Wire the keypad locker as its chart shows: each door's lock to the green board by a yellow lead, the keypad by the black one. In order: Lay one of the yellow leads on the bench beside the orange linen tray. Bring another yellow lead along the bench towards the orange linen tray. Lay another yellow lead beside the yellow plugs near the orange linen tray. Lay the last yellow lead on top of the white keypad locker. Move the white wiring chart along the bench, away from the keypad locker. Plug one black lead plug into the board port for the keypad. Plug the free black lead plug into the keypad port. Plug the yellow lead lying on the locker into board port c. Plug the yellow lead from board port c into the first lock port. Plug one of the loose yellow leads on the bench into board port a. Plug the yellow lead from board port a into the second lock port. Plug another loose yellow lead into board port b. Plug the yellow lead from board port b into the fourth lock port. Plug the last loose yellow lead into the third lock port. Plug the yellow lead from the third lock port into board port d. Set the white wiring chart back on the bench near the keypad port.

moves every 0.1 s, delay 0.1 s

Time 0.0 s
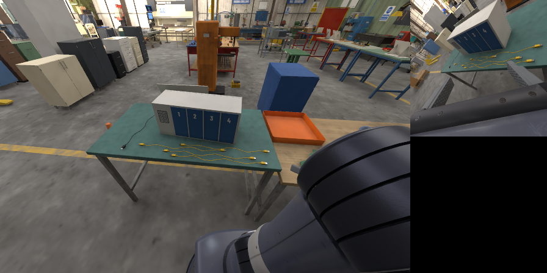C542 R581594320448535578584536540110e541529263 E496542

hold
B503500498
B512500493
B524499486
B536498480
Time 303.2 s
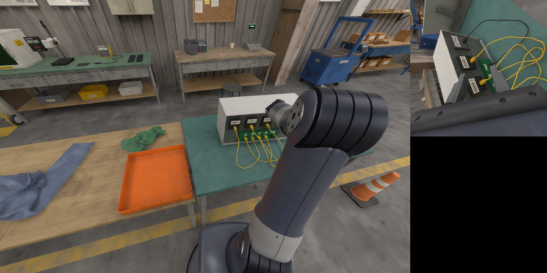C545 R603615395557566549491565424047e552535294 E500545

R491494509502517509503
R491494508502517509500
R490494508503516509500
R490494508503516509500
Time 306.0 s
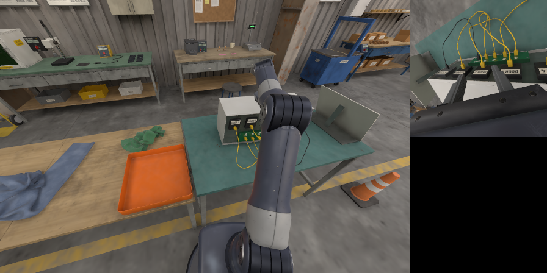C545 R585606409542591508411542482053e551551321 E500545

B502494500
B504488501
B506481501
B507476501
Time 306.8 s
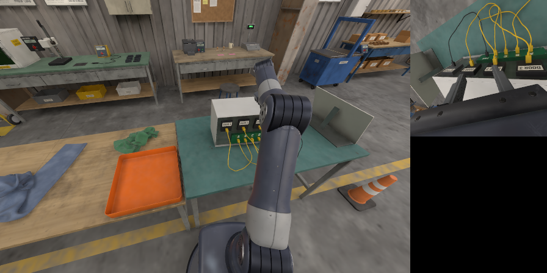C545 R585605409542591508411542482053e549551320 E500545

B515449503
B517446503
B518442504
B518438504
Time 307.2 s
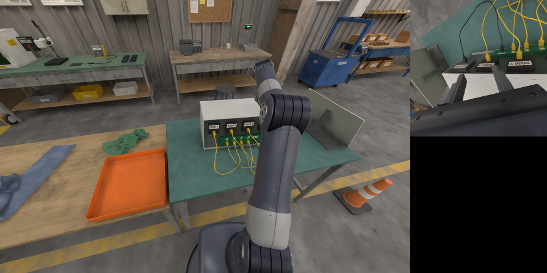C545 R585605409542591508411542482053e548551320 E500545

B519435504
B520432504
B520432504
B521430504
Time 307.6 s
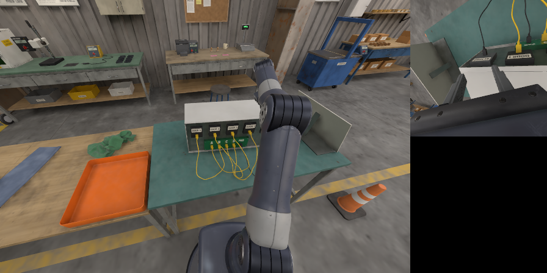C545 R585606409542591508411542482053e547551319 E500545

B521431504
B521429504
B521430504
B521431504
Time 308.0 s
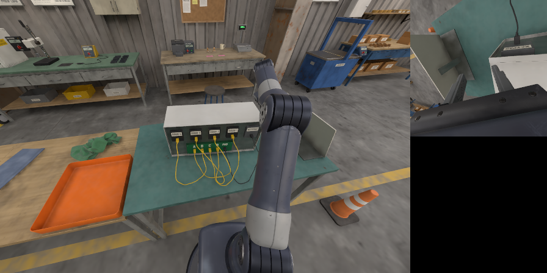C545 R585606409542591508411542482053e547551319 E500545

B520434504
B519437504
B518439504
B517443503
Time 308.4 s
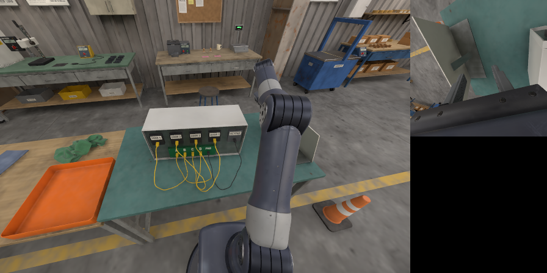C545 R585605409542591508411542482053e547551319 E500545

B516447503
B515451503
B513456503
B511461502
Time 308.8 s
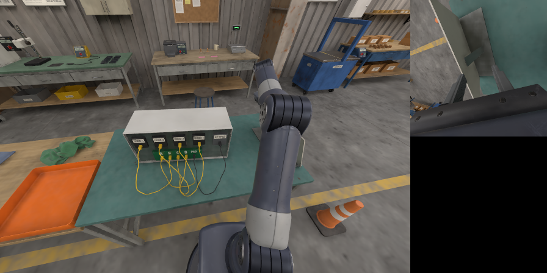C545 R585606409541591508411542482053e548551320 E500545

B510467502
B509472502
B507478501
B504484501
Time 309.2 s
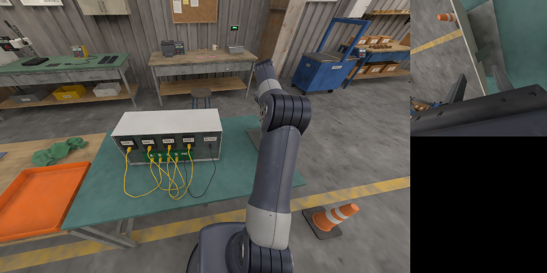C545 R585606409541591508411542482053e549551320 E500545

B502490501
hold
hold
R499500499
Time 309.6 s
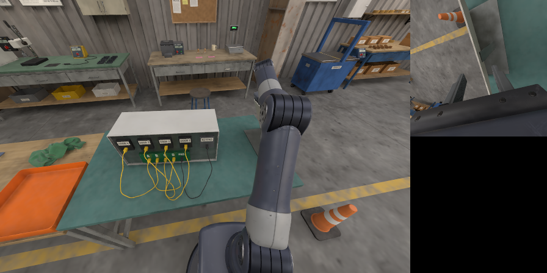C545 R585606409541591508411542482053e550551320 E500545

R502504500
R505509500
R509516501
R512523503
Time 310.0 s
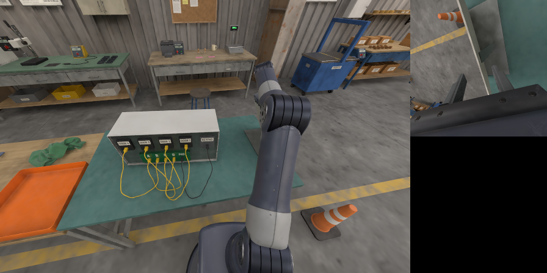C545 R586609410542591508411542482053e551552321 E500545

R514527504
R514528503500499500495
R513528502
R513527502501499500485
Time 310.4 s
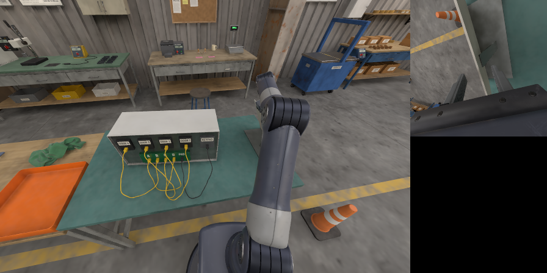C545 R592621412541591508411542481048e554555324 E500545

R512524502
R510521501500500500493
R507515500
R505509499
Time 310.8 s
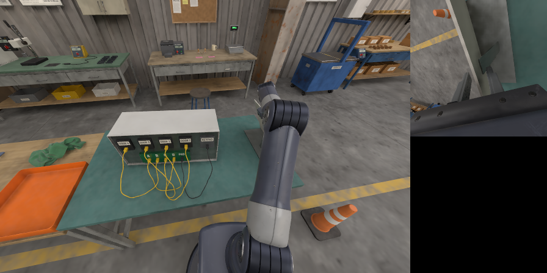C545 R597631413541591508411542481033e556559327 E500545

R503503499
R501500499
hold
R500499499501500500467
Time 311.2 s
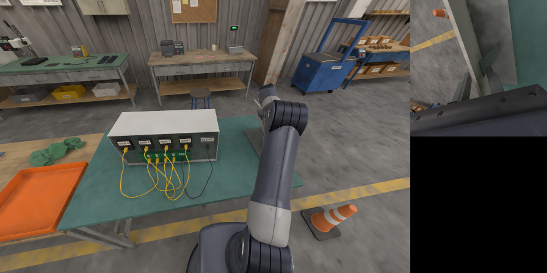C545 R598633413541591508411542481033e557560328 E500545

R500499499
hold
hold
hold
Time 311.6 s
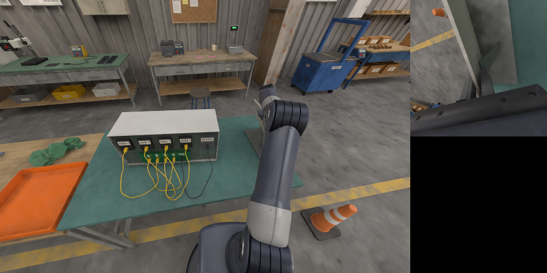C545 R598633413541591509411542482007e557559327 E500545

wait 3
R500496499
R500492499500500499500
R501484499
R501477498500501498500
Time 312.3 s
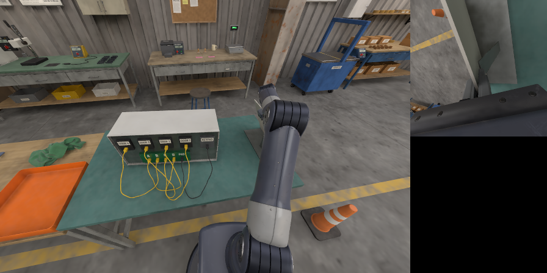C545 R598632413541591509411542482004e557559327 E500545

R498474494501503498500
R494471490501505498500
R492473484501509498500
R490478479501512498500
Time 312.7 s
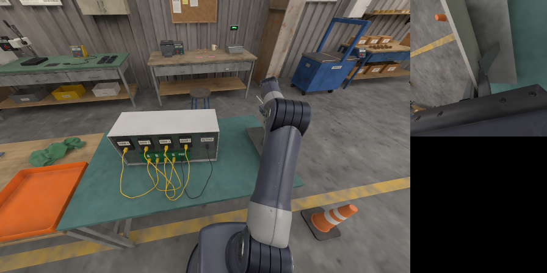C545 R597623411541591506410541485004e556557325 E500545

R487484472500515499500
R485486469500517499500
R485489468501517498500
R484489467501517498500
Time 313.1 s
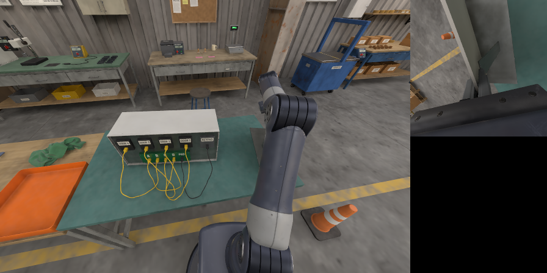C545 R592617400541591496409541506004e553551319 E500545

R483489466500518499500
R481490466499518499500
R480492467499518498500
R478493466500517498500
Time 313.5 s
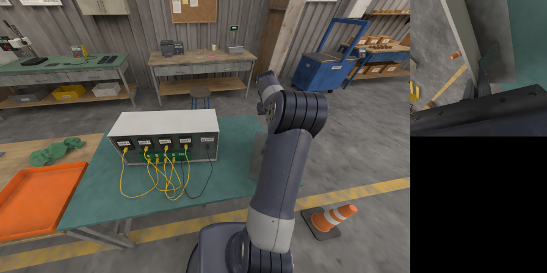C545 R585614385539591485415541532004e550544312 E500545

R477495465500517499500
R475496464499518499500
R475497465498518499500
R475497465499518499500
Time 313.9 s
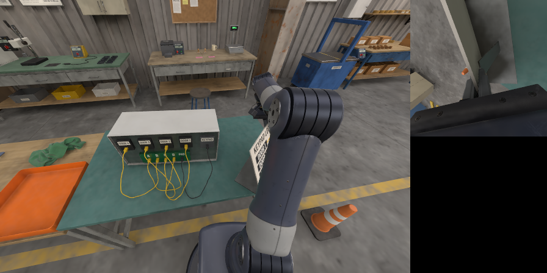C545 R576613370533591475427541555004e547539303 E500545

R474497465499518499500
R473497466499517498500
R471497467499516499500
R469496469499515499500
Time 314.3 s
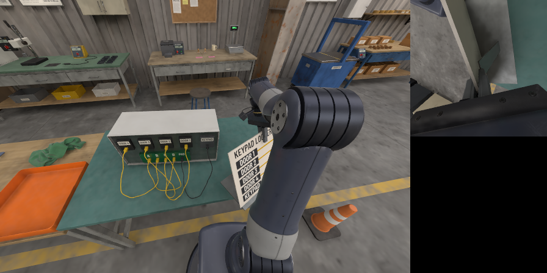C545 R565613355525591467446542573004e545535294 E500545

R466497472498513499500
R464498474498512499500
R461497475499512500500
R460497477499511500500
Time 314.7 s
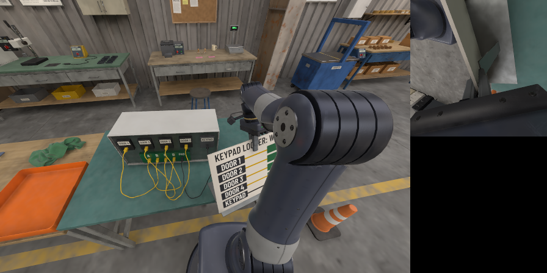C545 R551613343518591462463542583004e542532285 E500545

R459497480498509500500
R459498482498508500500
R458498486498506500500
R458499491498504499500
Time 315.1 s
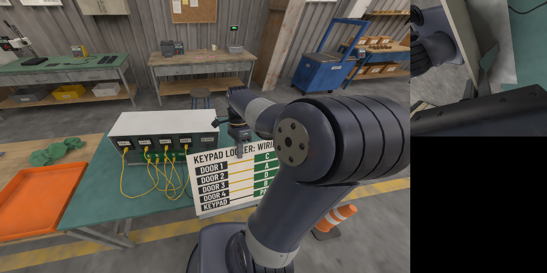C545 R533613333511591460477541588004e540530279 E500545

R457499496499502500500
R456500500499501500500
R460501504
R465503507
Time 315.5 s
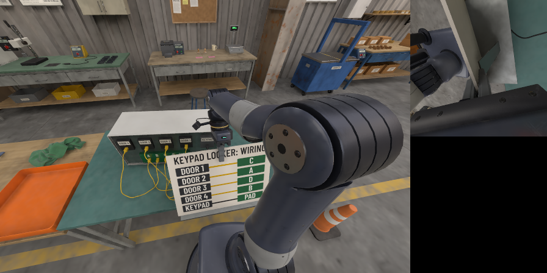C545 R515614330509591460482541589004e536530279 E500545

R473505512
R481506515
R489508519
R493510522
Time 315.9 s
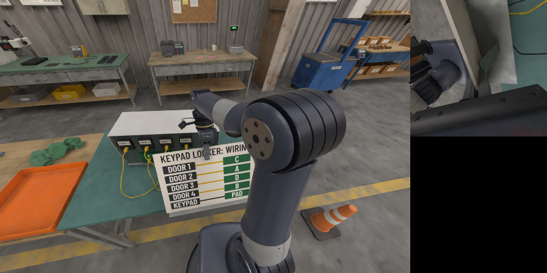C545 R502617334509591459482542589004e531533287 E500545

R496511521
R497511518
R498511515
R499511511
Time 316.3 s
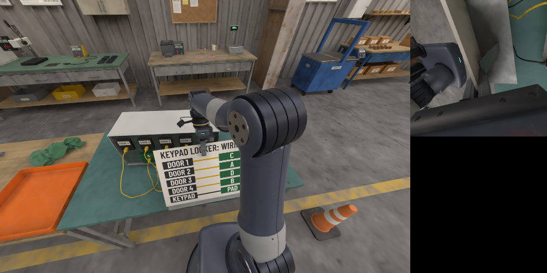C545 R499622343509591459482542589004e527537296 E500545

R500510506
R501508503
R502505501
R502502499497500499500
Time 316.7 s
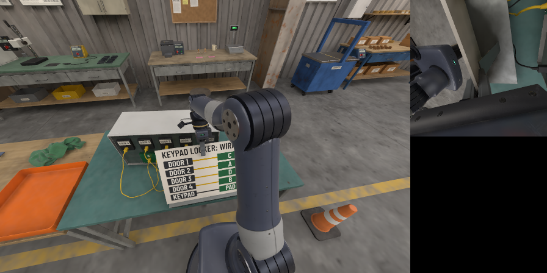C545 R498628347509591459482541589004e525539301 E500545

hold
hold
R501497499
hold
hold
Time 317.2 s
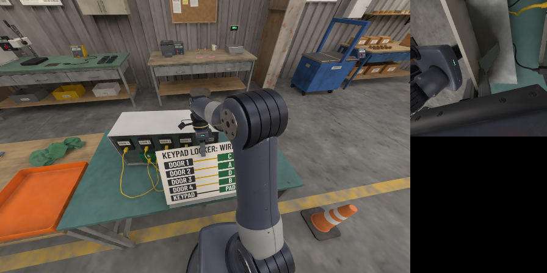C545 R499629347509590458482543589004e525540302 E500545

hold
hold
R502497499
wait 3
R502499498
R502501498
R502502498
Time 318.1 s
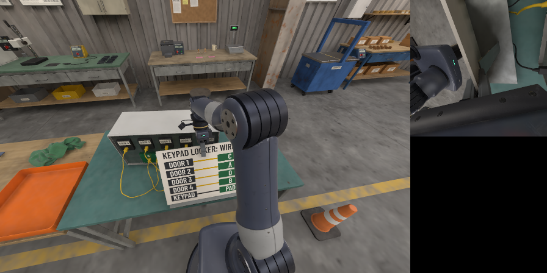C545 R499630347509591458482543589004e525540302 E500545

R501503499498499498500
R501504499
R502504498
R501496499498500498500
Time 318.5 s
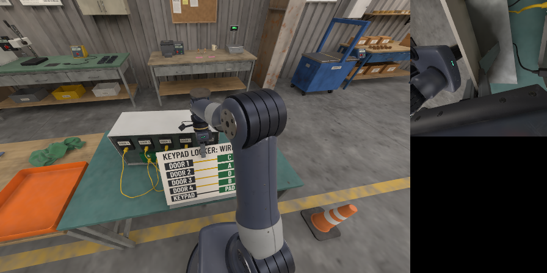C545 R499631347508591459481542589004e525540303 E500545

R500495499
hold
R502498498
hold
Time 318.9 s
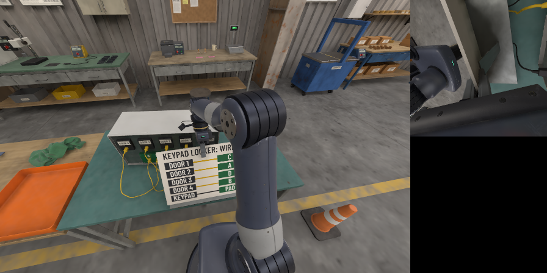C545 R499631347509591458481543589004e525540303 E500545

hold
R502499498498500498500
R502503498500500499529
hold
hold
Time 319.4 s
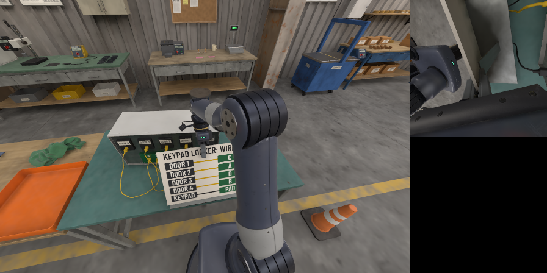C545 R499632347508591459481542589008e525540302 E500545

hold
hold
hold
R501498499
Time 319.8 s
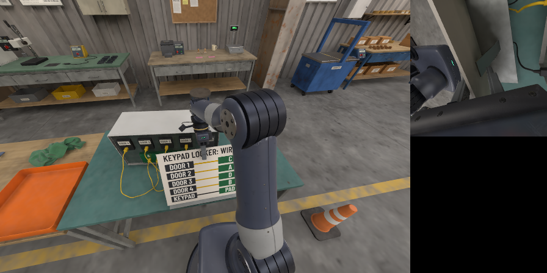C545 R499632347509591458482543589033e525540303 E500545

R500491502
R500483506
R499472512
R498463515500500500503
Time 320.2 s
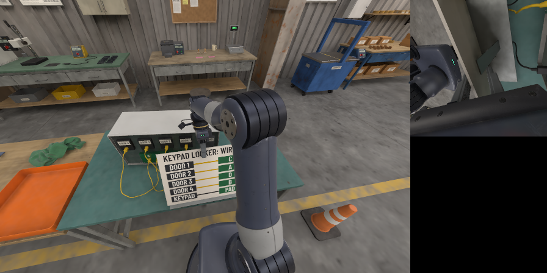C545 R499628348509590458482543589033e525540302 E500545

R499459511502500500500
R503459503504500501510
R507463487507500501500
R511467475510500502508
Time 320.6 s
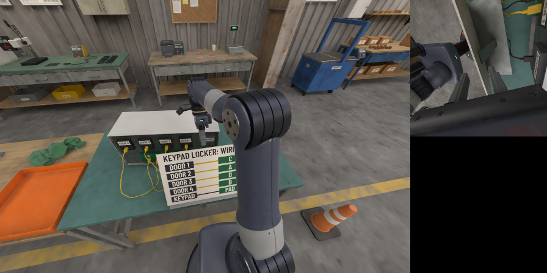C545 R498612353509592461481540590044e526539300 E500545

R513472468512500502500
R513475468512500502503
R510482475509500501500
R507489485505500501500
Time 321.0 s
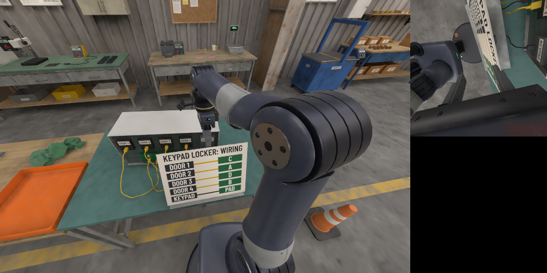C545 R503599341506597477480524595055e535530279 E500545

R503495493
R501498498501500500500
hold
hold
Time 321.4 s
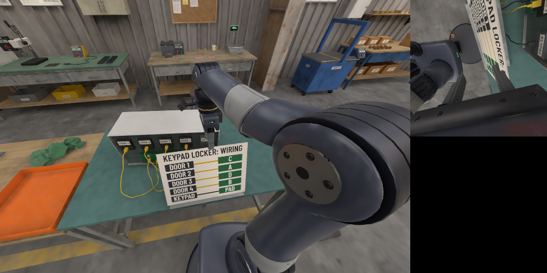C545 R505596337505598482480519596055e538529272 E500545

hold
hold
R501499501
R500500501
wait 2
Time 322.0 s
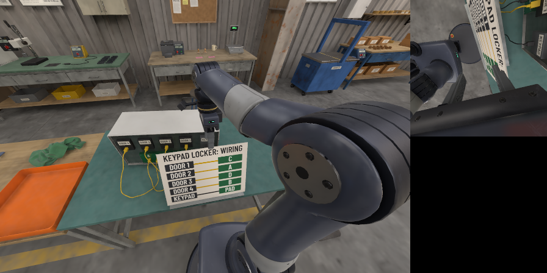C545 R505596337505598482480518596055e537529272 E500545

R501499500
hold
hold
hold
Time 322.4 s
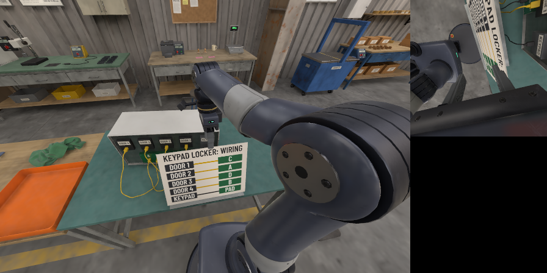C545 R505596338505598482480518596055e537529272 E500545

hold
hold
hold
hold
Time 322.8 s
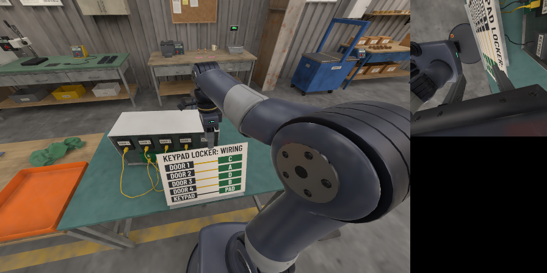C545 R505596338505598482480518596055e537529272 E500545

done
